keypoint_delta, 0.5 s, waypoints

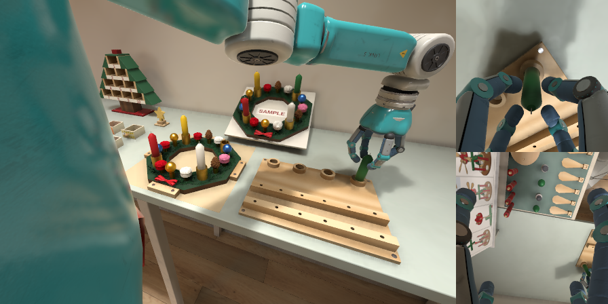R 512 -92 -59, 0 100 0, -55 0 83, 126, tips 0 -73 123, 72 0 123, 0 72 123, -72 0 123. L 323 244 374, -1 100 0, 97 1 -23, 30, tips 0 22 123, 22 0 123, 0 -22 123, -23 0 123. Base. Head 57 31. Camera 315, 0 51 86, 100 0 0

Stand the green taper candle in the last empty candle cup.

R500500500t500500500i500500500m500500500 L500519500496500501504500499t500499500i500500500m500500500r500500500 B500500500 E500500
